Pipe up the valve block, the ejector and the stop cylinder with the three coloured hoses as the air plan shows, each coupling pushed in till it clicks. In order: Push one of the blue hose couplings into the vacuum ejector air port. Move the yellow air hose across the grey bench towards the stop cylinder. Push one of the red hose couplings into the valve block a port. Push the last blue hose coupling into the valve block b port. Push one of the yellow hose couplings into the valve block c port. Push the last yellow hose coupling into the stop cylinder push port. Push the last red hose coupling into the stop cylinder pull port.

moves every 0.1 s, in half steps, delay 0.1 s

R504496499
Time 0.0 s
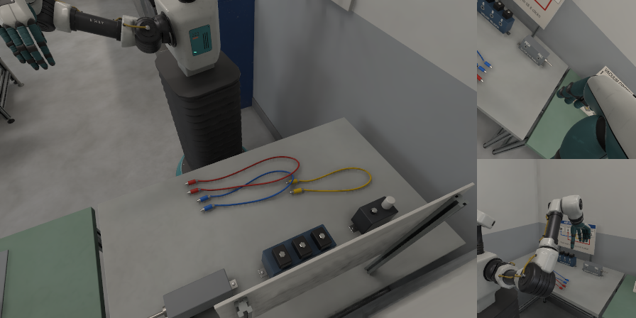C553 R381587398500600500551500414096t515488623i521606624m504606625r487607622l472604602e341594468

Rm500498500
Ri498500500m500481499r500489501l500498501
Ri496500500m500456485r500458494l502476507
Ri495500500m502445462r502437467l506446496
Rm502459456r503449447l507439468
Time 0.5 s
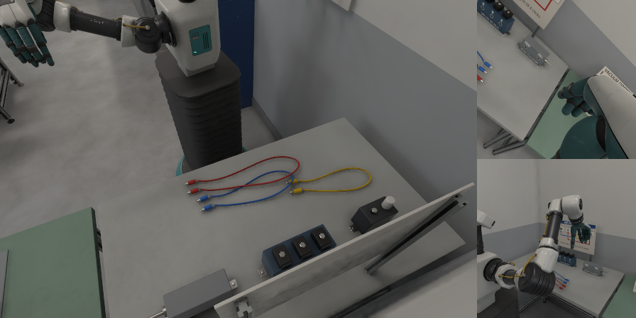C553 R381587398500600500551500414086t515488623i518605624m504573618r487578620l473590608e341593469

Ri498500500m502482469r502476456l505461455
Rr501496479l501489465
Rm500499493l500501483
Rr500500498
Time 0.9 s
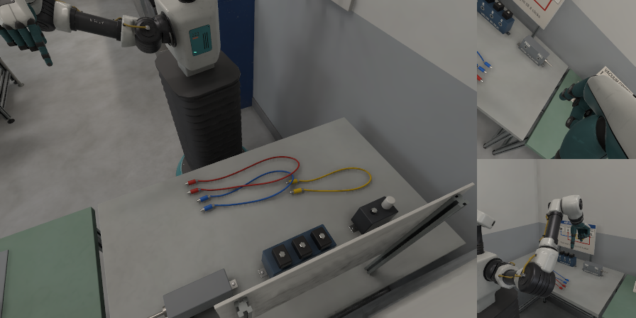C553 R381587398500600500551500414072t515488623i516605624m506544579r490539570l478539564e341593469

Rr500501496l501500497 B501500504
B504499514
Rr500500498 B509499528
Rr500500499 B513498542
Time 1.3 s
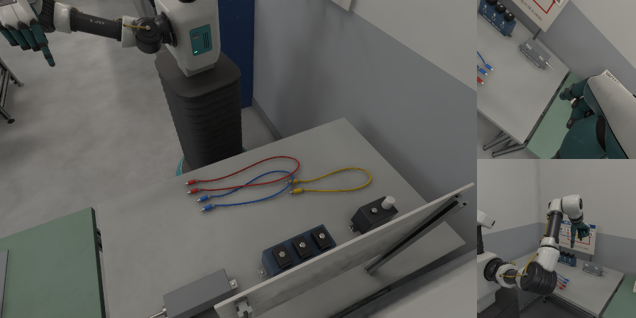C553 R383587397500600500553500415072t515488623i516605624m506544575r490540567l479539560e342593466

B516498554
B519498563
R504496502 B522498569
B523497573
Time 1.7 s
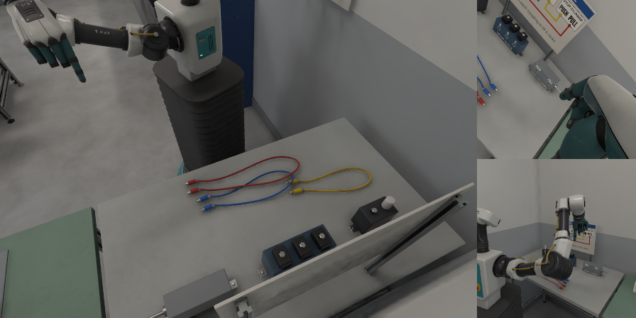C553 R409587378500600500567500426072t515488623i516605624m506544575r490540566l479539560e353593444

B522497573
B521498571
B520498566
B518498558
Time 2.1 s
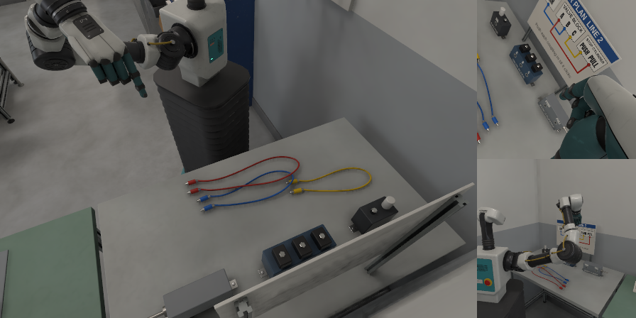C553 R444587363500600500582500442072t515488623i516605624m506544575r490540566l479539560e375594415

B515498549
B511499536
B507499522
B503499508
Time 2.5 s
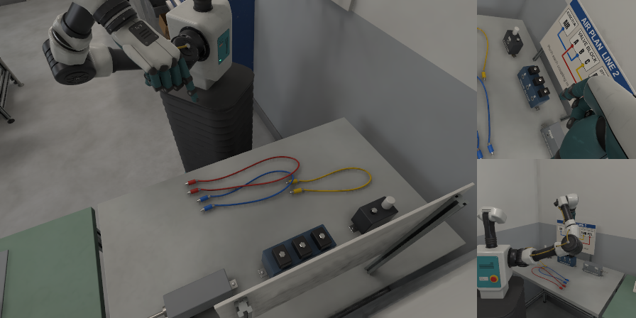C553 R467587358500600500589500454072t515488623i516605624m506544575r490540566l479539560e394593399

hold
hold
hold
hold
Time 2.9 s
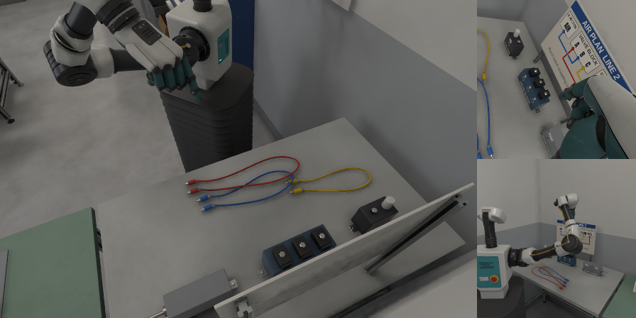C553 R467587358500600500589500454072t515488623i516605624m506544575r490540566l479539560e396594397

R508498497498500501500t500501500i500499500
R507508479494498505500t500512501i500489501
R510520457486496511500t500511501i500488501
R519532433477496516500t500515501i500485501
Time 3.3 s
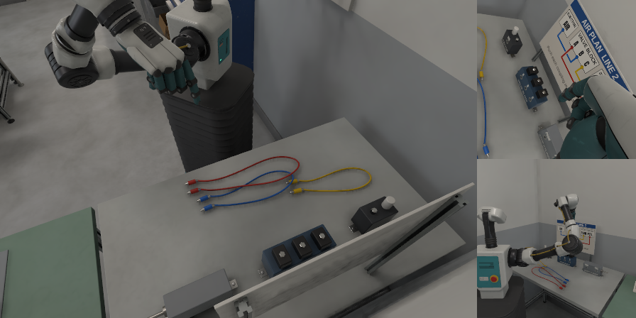C553 R468588357499600498589500454067t515491624i516602625m506544575r490540566l479539560e396594396

R525542415470496520500t500513500i500486500
R535546407468496524500t500513500i500486500
R538548405467496526500t500513500i500488500
R543550409467498526500t500512500i500488500
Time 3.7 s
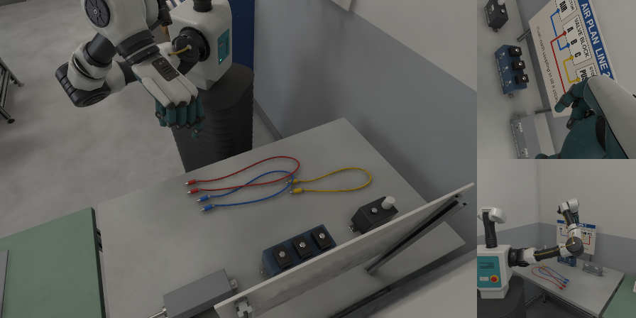C553 R472597337484596478590505457037t515510624i516581625m506544575r490540566l479539560e404601386

R545556412466500524500t500510500i500489500
R550562418466504521500t500509500i500496500
R554570426466506519500t500502500i499496500
R555578434467508513500t500503500
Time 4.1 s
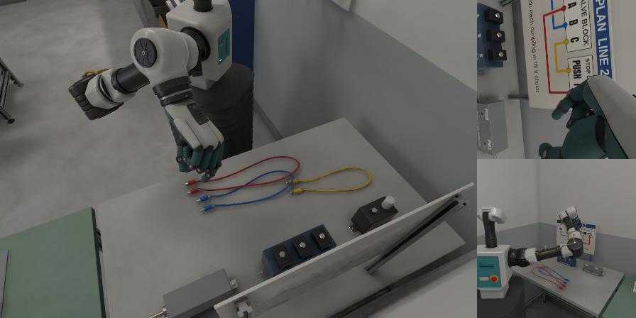C553 R480610319470585458588509454019t515523624i516571625m506543575r490540566l479539560e412607379

R555586447469512506500t500502499i500496499m500500499l500500499
R555594460472514499500t501512497i502488497m500500497r500500498l500500498
R550598474474516495500t500503500i500497500m501500500r500500499l500500499
R541594488479516489500t501507499i501493499m500500499r500500498l500500499
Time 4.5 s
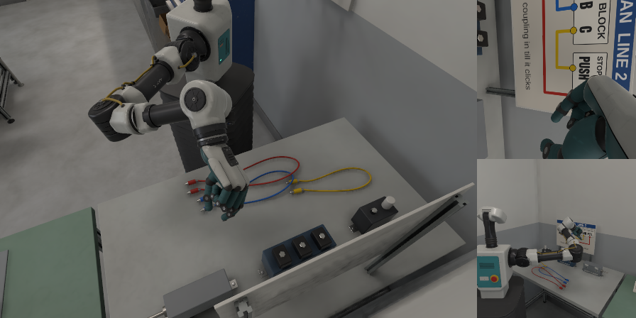C553 R490628308462575445584502446009t516529623i516563624m506543573r490540565l479539559e419620374

R533588500483516485500t499495502i498506502m500500502r500500501l500500501e512578499
R528580506487514483500i499505501e501552502
R518572514488514484500e510576510
R514570522489512486500t500498500e526622518
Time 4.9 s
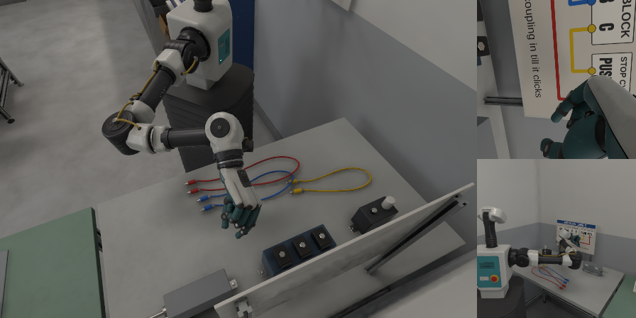C553 R497646307463572441577487437014t515526625i515567625m506543574r490540566l479539559e422634373

R510572533490514487500i500501500
R502578552490516487500
R490582571491518492500
R477576581494514499500
